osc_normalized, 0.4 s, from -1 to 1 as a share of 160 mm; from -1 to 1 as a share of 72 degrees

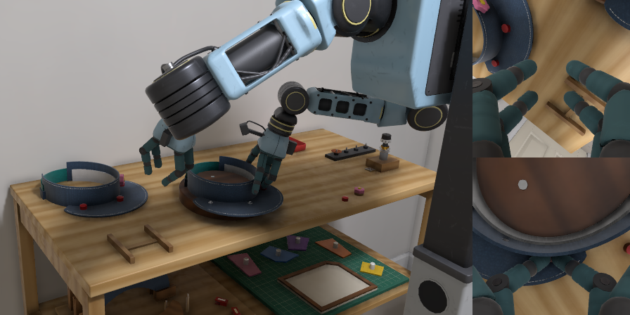R 409 91 857, 17 27 -95, 86 -51 0, 112, tips 19 -89 118, 19 83 121, -19 8 126, -19 -9 126. L 419 342 925, 36 10 -93, -80 -49 -36, 27, tips 18 22 131, 19 -21 131, -19 -22 131, -19 22 131. Base. Camera -556 864 1365, 76 -56 -34, -57 -82 5

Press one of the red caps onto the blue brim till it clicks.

[-0.018, -0.003, 0.012, 0.000, 0.000, 0.000, -1.00, 0.000, 0.000, 0.000, 0.000, 0.006, -0.004, 0.000, 0.000, 0.000, 0.000, 0.000, 0.000, 0.000, 0.000, 0.000, 0.000, 0.000, 0.000, 0.52, 0.000, 0.000, 0.000, 0.000, 0.000, 0.000, 0.000, 0.000, 0.000, 0.000, 0.000, 0.000, 0.000, 0.000, 0.000]
